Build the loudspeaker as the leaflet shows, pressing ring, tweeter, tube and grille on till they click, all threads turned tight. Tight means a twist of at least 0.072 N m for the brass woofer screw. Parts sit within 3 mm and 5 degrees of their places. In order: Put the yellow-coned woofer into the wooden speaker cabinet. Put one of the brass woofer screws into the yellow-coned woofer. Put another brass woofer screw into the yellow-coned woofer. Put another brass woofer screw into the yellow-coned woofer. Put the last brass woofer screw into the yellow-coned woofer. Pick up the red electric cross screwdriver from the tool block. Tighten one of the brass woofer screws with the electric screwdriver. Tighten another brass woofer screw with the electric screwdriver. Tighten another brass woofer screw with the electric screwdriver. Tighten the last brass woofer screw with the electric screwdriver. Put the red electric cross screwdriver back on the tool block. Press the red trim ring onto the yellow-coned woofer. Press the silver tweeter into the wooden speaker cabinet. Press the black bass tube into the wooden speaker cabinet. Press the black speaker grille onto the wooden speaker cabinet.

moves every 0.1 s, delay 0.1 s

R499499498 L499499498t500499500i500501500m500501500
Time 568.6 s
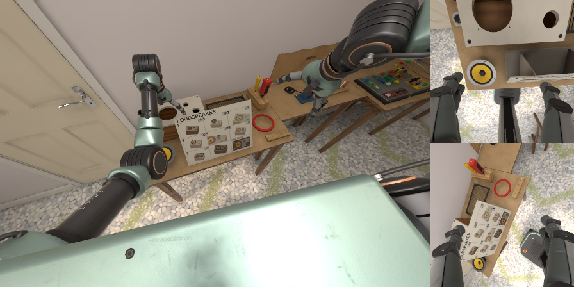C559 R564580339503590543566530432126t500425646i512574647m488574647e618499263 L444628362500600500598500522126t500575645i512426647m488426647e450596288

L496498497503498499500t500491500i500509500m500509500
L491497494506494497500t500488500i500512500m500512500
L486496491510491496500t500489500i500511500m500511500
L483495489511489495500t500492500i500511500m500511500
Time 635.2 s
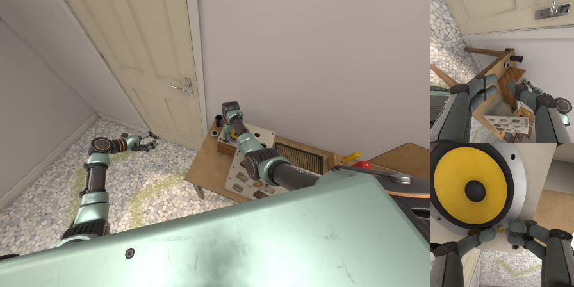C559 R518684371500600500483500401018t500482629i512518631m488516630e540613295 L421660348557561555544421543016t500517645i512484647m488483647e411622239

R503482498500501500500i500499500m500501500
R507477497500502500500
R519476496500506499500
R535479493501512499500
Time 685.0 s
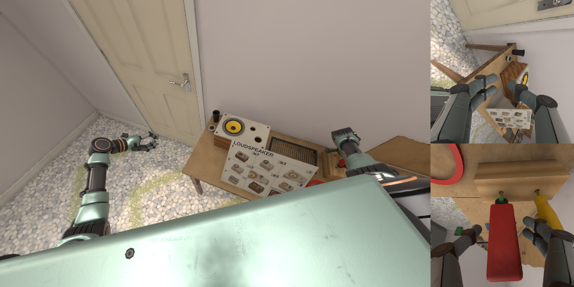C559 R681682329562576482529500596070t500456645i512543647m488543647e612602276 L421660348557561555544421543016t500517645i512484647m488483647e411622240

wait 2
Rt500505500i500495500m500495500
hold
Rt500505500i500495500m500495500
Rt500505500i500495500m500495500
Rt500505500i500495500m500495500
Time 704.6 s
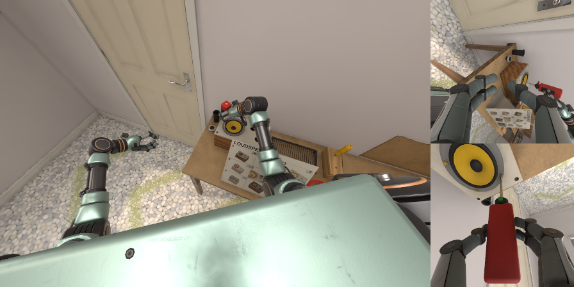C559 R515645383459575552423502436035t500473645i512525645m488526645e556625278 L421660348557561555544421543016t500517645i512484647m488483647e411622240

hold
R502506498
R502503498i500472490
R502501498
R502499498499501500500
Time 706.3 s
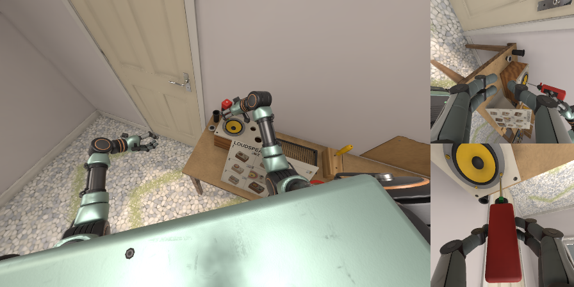C559 R515640382455576548428501430035t500474645i512526646m488526646e558623281 L421660348557561555544421543016t500517645i512484647m488483647e411622239

R505477511500508500500
R510485525500516500500
R513495536499523500500
R514501539499525500500
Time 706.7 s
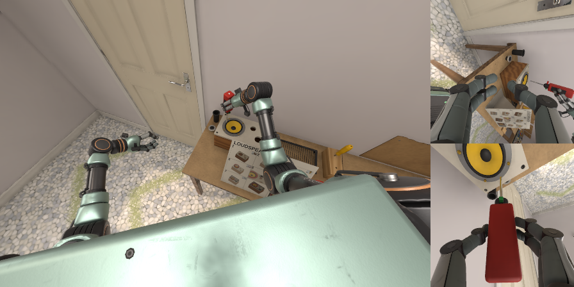C559 R519634392466576555415501447035t500474645i512526646m488526646e555620288 L421660348557561555544421543016t500517645i512484647m488483647e411622239

R513502536500522500500
R509506523500514500500
R506509511500508500500
R503507502
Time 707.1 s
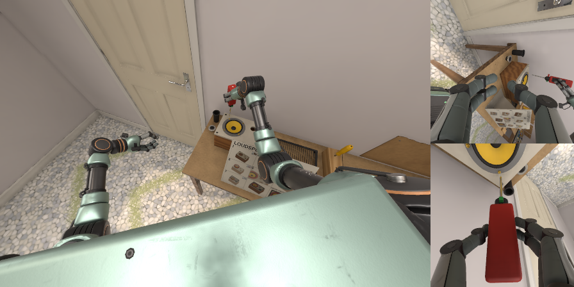C559 R523637403479577561405500467035t500474645i512526646m488526646e551616293 L421660347557561554544421543016t500517645i512484647m488483647e411622239

hold
hold
hold
hold
R501503499501500500500
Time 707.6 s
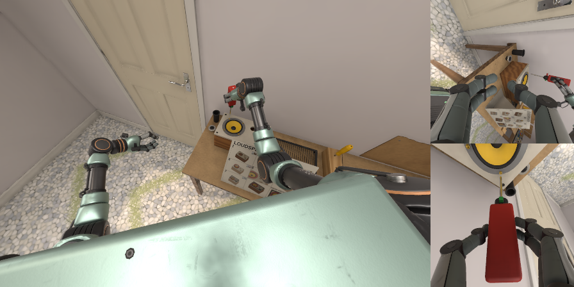C559 R523638404480577561405500468035t500474645i512526646m488526646e551616293 L421660348557561555544421543016t500517645i512484647m488483647e411622239

R502507498
R502508497501500501500
R501505498
R501504498
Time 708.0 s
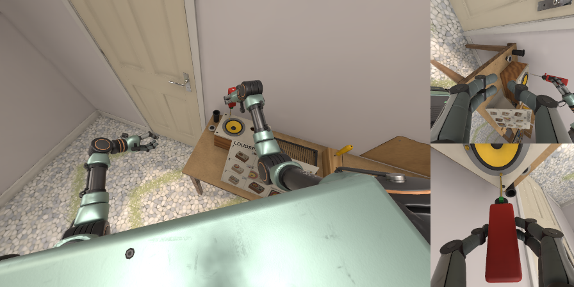C559 R524642404479576562405500468035t500474645i512526646m488526646e552617291 L421660348557561555544421543016t500517645i512484647m488483647e411622239

R500504498
R500505499
R500506499
R501507498
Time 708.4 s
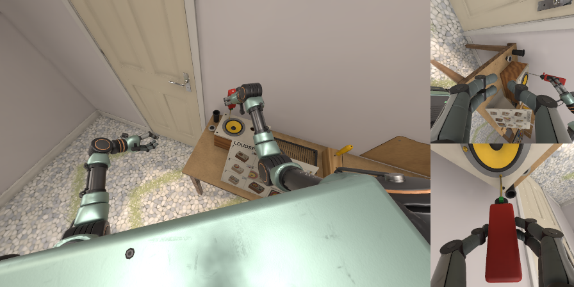C559 R523644404479575562405500468035t500474645i512526646m488526646e552617291 L421660348557561555544421543016t500517645i512484647m488483647e411622239

R501509497
R501510498
hold
hold
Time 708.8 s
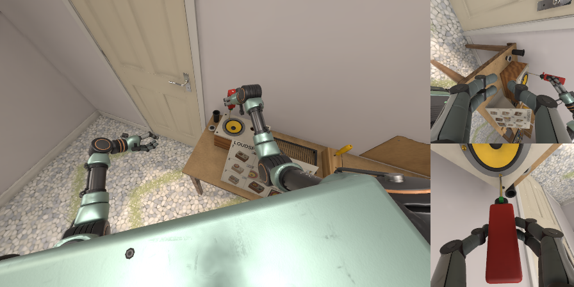C559 R523644405479575563405500468035t500474645i512526646m488526646e552617292 L421660348557561555544421543016t500517645i512484647m488483647e411622241

hold
hold
hold
hold
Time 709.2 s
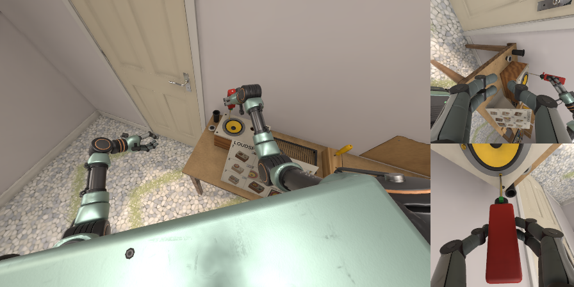C559 R523644405479575563405500468035t500474645i512526646m488526646e552617292 L421660348557561555544421543016t500517645i512484647m488483647e411622240

hold
R502510498
hold
hold
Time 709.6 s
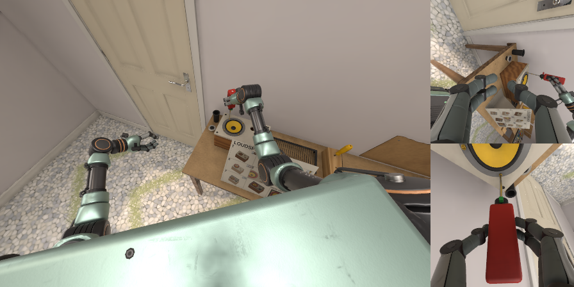C559 R523644405479575563405500468035t500474645i512526646m488526646e552617292 L421660348557561555544421543016t500517645i512484647m488483647e411622240

hold
hold
hold
hold
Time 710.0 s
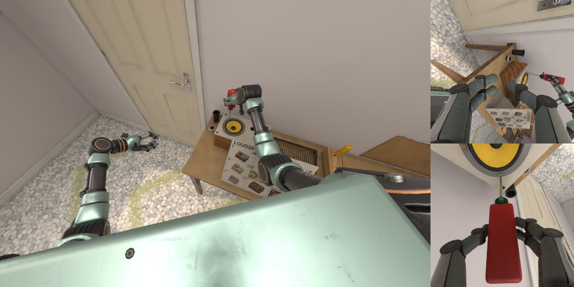C559 R523644405479575563405500468035t500474645i512526646m488526646e552617292 L421660348557561555544421543016t500517645i512484647m488483647e411622240

hold
R501509497
hold
hold
